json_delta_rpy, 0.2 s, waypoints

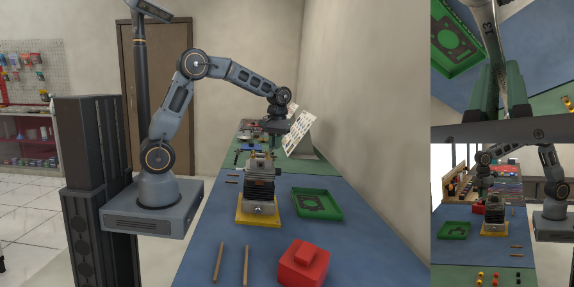R 462 200 226, 0 -1 -100, -92 39 0, 13. Base. Camera 381 -715 456, -16 96 -25, 99 17 1

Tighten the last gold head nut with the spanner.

{"arm": {"position": {"x": 18.9, "y": -10.6, "z": 0.0}, "rotation": {"roll": 0.2, "pitch": -0.5, "yaw": -15.0}, "grip": 0.00}, "base": {"forward": 0.1, "left": 0.0, "turn_left": 0.0}}
